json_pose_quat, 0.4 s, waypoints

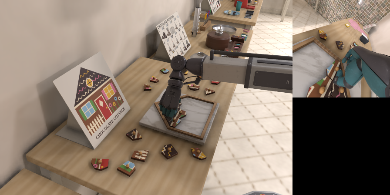R 556 335 48, -2 -1 -100, -43 90 0, 10, tips 17 26 104, 17 69 105, 6 35 84, -8 31 77, -18 31 68. Base. Camera 29 1027 721, 59 -59 -55, -69 -72 4
{"arm": {"position": [0.556, 0.335, 0.048], "rotation": [0.009, 0.218, -0.976, 0.003], "gripper": 0.010, "thumb": [0.017, 0.026, 0.104], "index": [0.017, 0.069, 0.105], "middle": [0.006, 0.035, 0.084], "ring": [-0.008, 0.031, 0.077], "little": [-0.018, 0.031, 0.068]}, "base": [0.000, 0.000, 0.000]}

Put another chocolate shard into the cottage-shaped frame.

{"arm": {"position": [0.531, 0.481, 0.061], "rotation": [0.006, 0.183, -0.983, 0.001], "middle": [0.006, 0.035, 0.086], "ring": [-0.008, 0.032, 0.077], "little": [-0.018, 0.032, 0.071]}}
